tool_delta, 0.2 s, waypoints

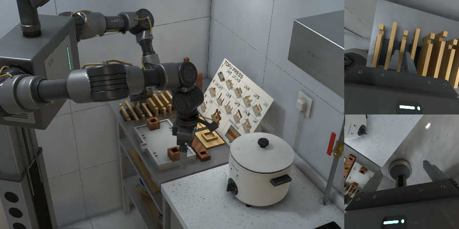R 49 942 1154, 0 100 0, -19 0 -98, 110. L -169 1252 1932, -20 87 46, 92 0 40, 16. Base. Camera 1316, 0 56 83, 100 0 0

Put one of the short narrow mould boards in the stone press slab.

R500501500 L499501503499500500500 B500500500
